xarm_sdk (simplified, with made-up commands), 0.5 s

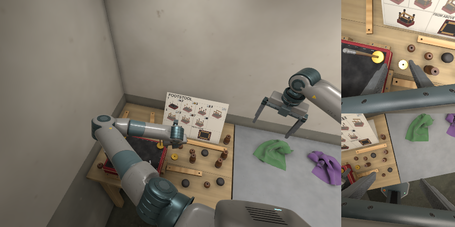R 603 31 516, 0 0 -100, 0 -100 0, 128. L 462 435 156, 24 21 -95, 67 -75 0, 63. Base. Camera -55 121 1176, 54 35 -76, 57 -82 3
right.set_servo_cartesian([602.6, 31.3, 516.0, 179.9, 0.1, 0.0])
right.set_gripper_position(850)
left.set_servo_cartesian([461.6, 435.0, 156.0, 179.8, -18.7, 41.8])
left.set_gripper_position(418)
base.move(0.0, 0.0, 0.0)

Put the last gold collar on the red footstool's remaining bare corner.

right.set_servo_cartesian([602.7, 31.3, 515.9, 179.9, 0.2, 0.0])
left.set_servo_cartesian([469.4, 426.0, 119.6, 180.2, -18.8, 65.9])
base.move(0.1, -0.1, 0.0)
